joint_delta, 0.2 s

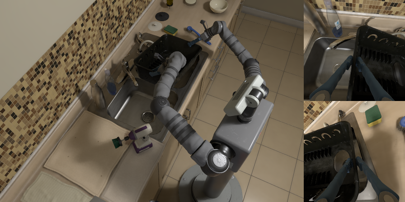R joints 25 58 6 77 -127 91 -33, 608 -581 76, 65 31 -69, 3 -92 -39, 12. L joints 105 -7 -98 74 -144 101 54, 637 -134 183, 63 9 -77, 6 -100 -6, 11. Camera -12 758 1526, 33 -44 -83, -83 -56 -4

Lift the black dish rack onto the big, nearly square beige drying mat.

R548539486521526542463488 L577518504592522566566489
